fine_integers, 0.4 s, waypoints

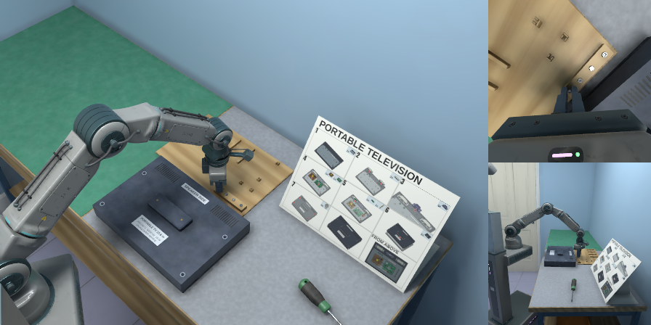R 300 -565 33, 0 1 -100, -96 26 0, 8. Base. Camera -691 -348 1286, 63 -19 -75, -29 -96 -1
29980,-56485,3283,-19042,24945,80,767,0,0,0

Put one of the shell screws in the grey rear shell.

29926,-56473,3947,-19040,24947,78,0,13,0,5
